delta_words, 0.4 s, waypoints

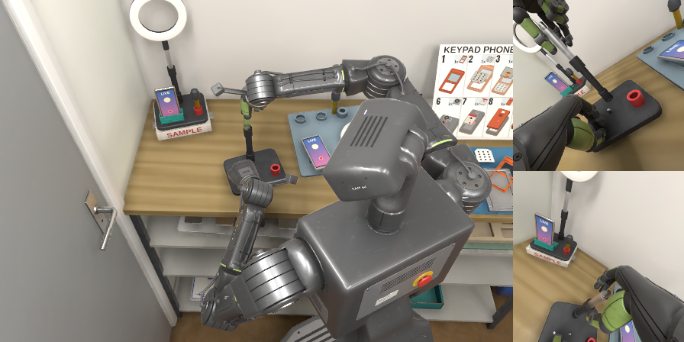R -76 947 944, -16 99 -3, -2 3 100, 42, tips 15 18 124, 23 76 124, 6 75 125, -10 41 61, -22 40 55. L -82 1117 848, -9 95 28, 31 30 -90, 1, tips 15 -40 123, 24 -56 125, 6 -56 125, -10 -40 66, -22 -39 60. Base. Camera 1148, -4 78 62, 100 5 0

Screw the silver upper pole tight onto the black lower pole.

R down 20 away 1 tipnear 2 ccw 12 tipleft 12 close 1t500500500i500499501m500500500r500500504l501499504 L left 1 down 16 near 2 tipnear 1 open 20t499520505i500500500m500500500r500500500l500500500 B500500500
